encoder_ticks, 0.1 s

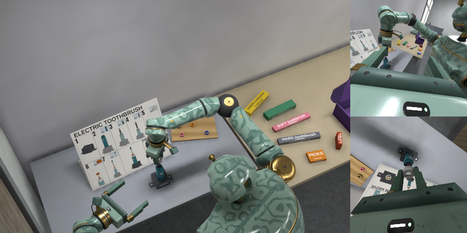R joints 124 14 -101 85 -102 104 -163, 527 -36 176, 1 0 -100, -31 95 0, 28. L joints 48 50 3 117 163 -91 173, 409 203 343, -3 -100 -7, -100 3 2, 110. Torso joints 229. Base. Camera -254 666 1729, 44 -46 -77, -74 -67 -2
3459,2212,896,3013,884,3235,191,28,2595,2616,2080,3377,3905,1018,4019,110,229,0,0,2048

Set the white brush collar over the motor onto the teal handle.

3460,2212,895,3013,885,3235,180,0,2595,2616,2080,3377,3905,1018,4019,110,229,0,0,2048
